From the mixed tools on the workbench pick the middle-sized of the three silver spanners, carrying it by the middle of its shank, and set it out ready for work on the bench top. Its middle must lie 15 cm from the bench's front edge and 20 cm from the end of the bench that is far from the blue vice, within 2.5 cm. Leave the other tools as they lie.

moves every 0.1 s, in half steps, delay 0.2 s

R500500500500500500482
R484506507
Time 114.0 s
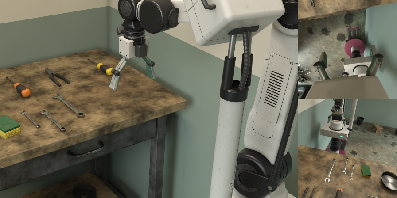C527 R495663598500600500579500561126e589574516

R459516518500500500466
R428528530
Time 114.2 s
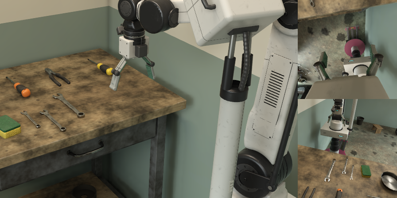C527 R495663599500600500579500561122e589574516

R403538540500502500470
R389546546
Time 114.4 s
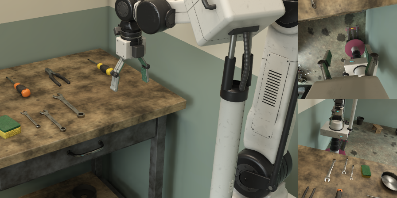C527 R492664600500600500579500561097e587573518

R383550549500502500474
R383554549
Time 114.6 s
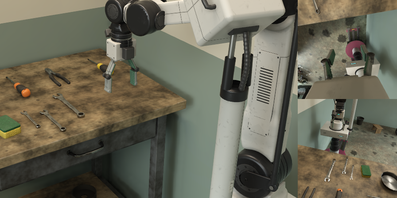C527 R484668604500600500580500560078e580573523

R383556549500500502473
R383560549500500502500
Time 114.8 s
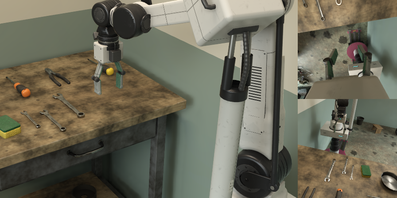C527 R474672608501600500580500560062e571574530

R385562549500502502483
R389566548
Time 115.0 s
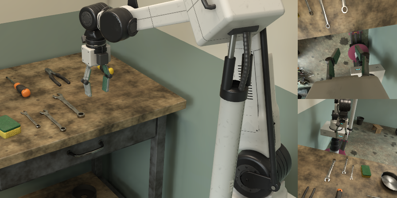C527 R464677612500600500580500560046e562576537

R391570546
R395576544
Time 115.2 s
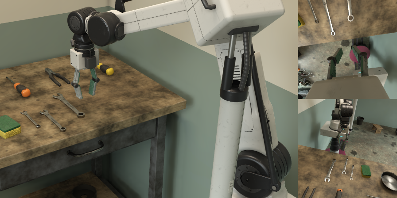C527 R454682616500600499580500560035e553579544

R397582544
R410582539502502500500
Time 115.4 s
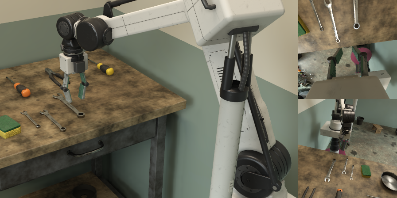C527 R445688620500600499580500559035e544584549

R424578532
R445566523
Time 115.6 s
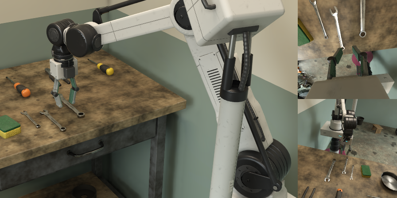C527 R436695624500600499581500559035e536589555

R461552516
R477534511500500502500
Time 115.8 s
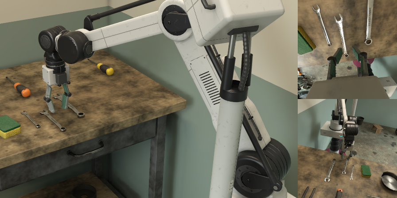C527 R430702626501600500581499559035e528594559

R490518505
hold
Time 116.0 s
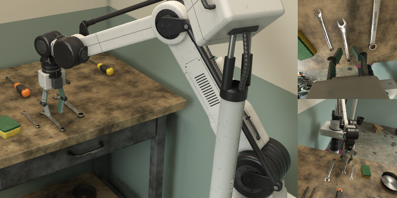C527 R427706628501600500581499559035e524598561

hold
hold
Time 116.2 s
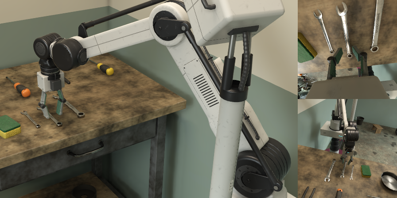C527 R426707628500600500581500559035e523599562

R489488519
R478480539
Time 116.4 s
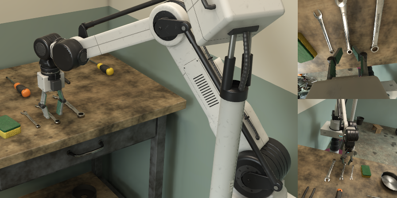C527 R426707628500600500581500559035e523599562

R467486558
R464500560
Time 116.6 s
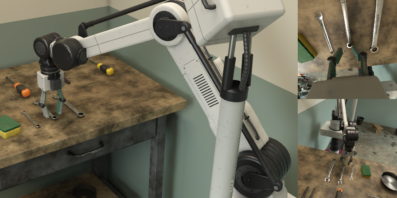C527 R425706629500600500581500559035e523600562

R471514550
R480522537
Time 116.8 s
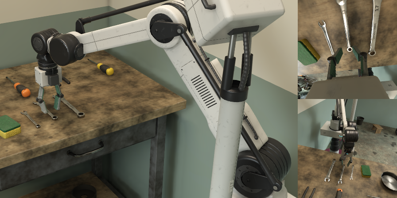C527 R422705635500600500581500559035e521602565

R489518521
hold
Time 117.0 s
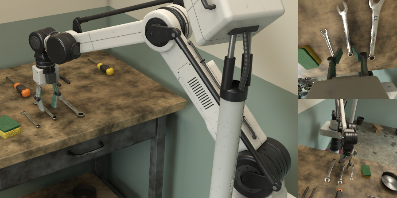C527 R420706639500600500581500559035e518606568

hold
hold
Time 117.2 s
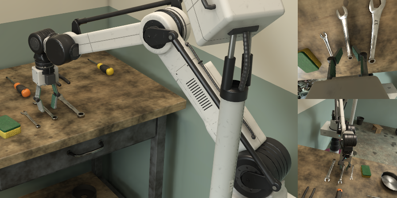C527 R419708641500600500581500559035e517608569

R495502510
R489506519
R482514531
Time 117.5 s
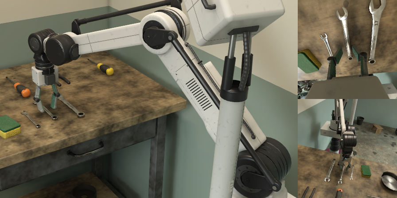C527 R419708641500600500581500559035e517608570

R480522535500498500500
R484524527
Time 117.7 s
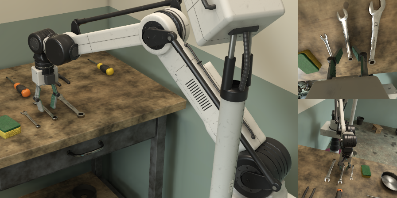C527 R418709642500600500581500559035e516609570

R493522518
R498516506
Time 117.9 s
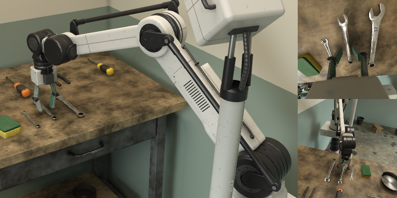C527 R416710645500600500581500559035e514612572

R500510502
hold
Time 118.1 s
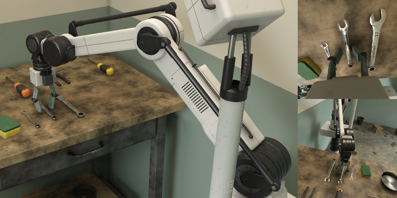C527 R415712647500600500580500559035e513615574

hold
R500504500500500500490
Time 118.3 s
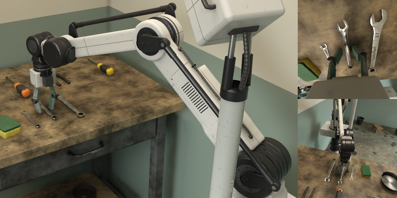C527 R415713647500600500580500559035e513615574

R500504500500500500490
R500504500500500500490
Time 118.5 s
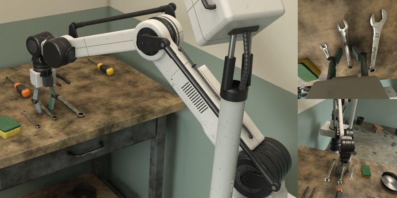C527 R415713647500600500580500559035e513615574

R498502500500500500474
hold
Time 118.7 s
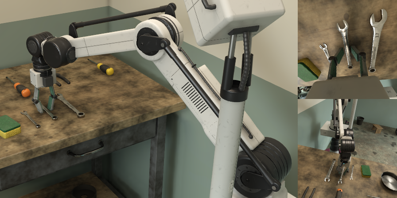C527 R415713647500600500580500559025e513615574

R500502500
R500502500
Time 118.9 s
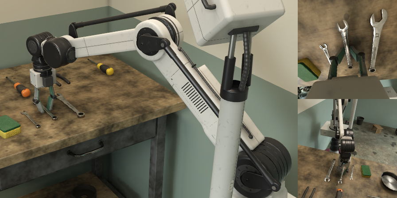C527 R415713647500600500580500559015e513615574

hold
hold
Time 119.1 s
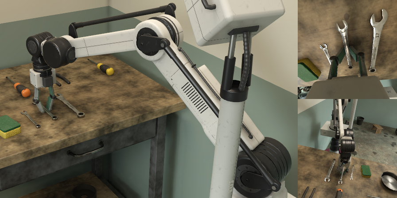C527 R415713647500600500580500559014e513615574

hold
R500490500
R502478500
R504460502
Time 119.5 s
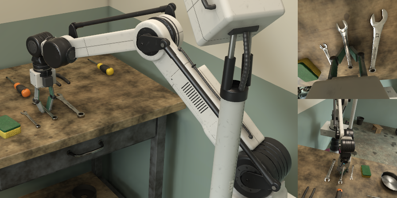C527 R415713647500600500580500559014e513615574

R508448504
R512448507
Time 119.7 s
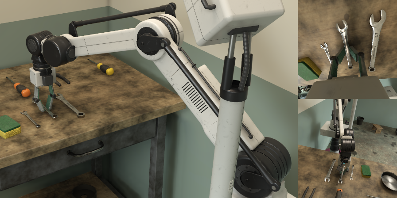C527 R415711647500600500580500559014e513615574

R514458505
R510476505
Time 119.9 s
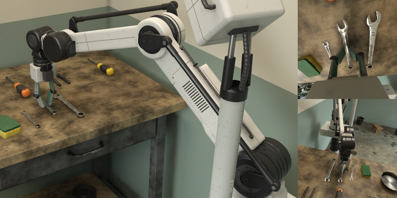C527 R416707647500600500580500559014e514613573

hold
R502496500
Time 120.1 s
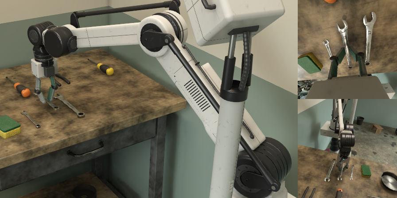C527 R417703648500600500580500559014e515612573

hold
hold
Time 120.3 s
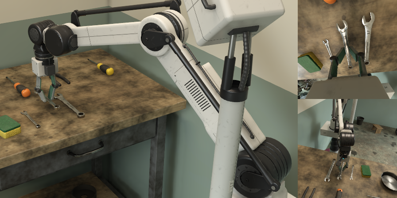C527 R417703648500600500580500559014e516611573

R500500500
R504500502
